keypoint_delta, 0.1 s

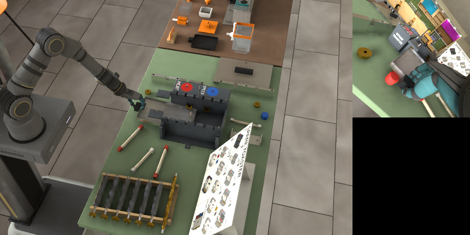R -217 1409 1251, 12 99 -2, 96 -12 -25, 23, tips 12 23 104, 17 58 105, 3 58 105. Base. Camera 1458, -2 77 64, 100 3 0

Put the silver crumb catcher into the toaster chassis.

R527503493519498495490500503t502525491i500481493m500490496 B500500500
